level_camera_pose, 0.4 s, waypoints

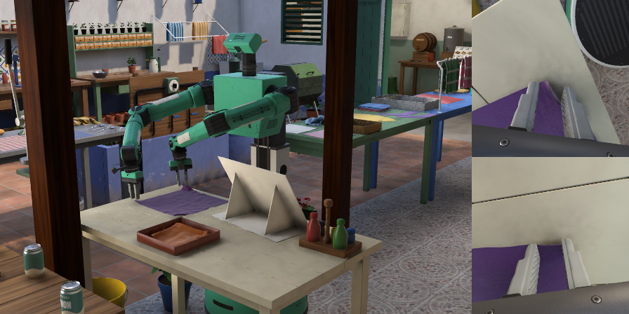R -479 853 2728, 8 99 -7, -73 11 67, 26. L -273 853 2945, 9 99 -8, 98 -8 17, 26. Base. Camera 887, 0 24 97, 100 1 0
R380713932508599493427511567026 L432713986509599492598492517026 B500500500

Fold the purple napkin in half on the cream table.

R380706931508599493427511567034 L433706986506600495599494509031
